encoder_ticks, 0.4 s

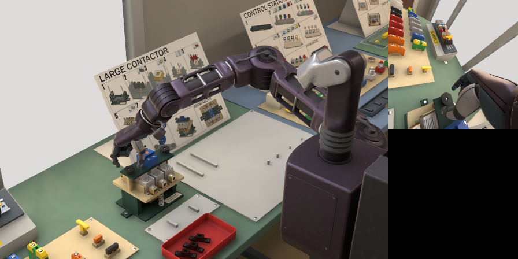R joints 109 11 -105 86 85 -51 44, 541 114 143, -1 1 -100, 78 62 0, 26, tips 12 13 104, 13 66 105, 5 36 62, -8 33 55, -18 33 49. Torso joints 606. Base. Camera -394 896 979, 58 -63 -52, -74 -67 -1
3285,2173,858,3031,3011,1466,2545,26,12,13,104,13,66,105,5,36,62,-8,33,55,-18,33,49,606,0,0,2048

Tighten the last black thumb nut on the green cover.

3382,2211,882,3121,3028,1374,2683,59,12,-10,103,13,89,104,5,36,62,-8,34,54,-18,33,50,606,0,0,2048
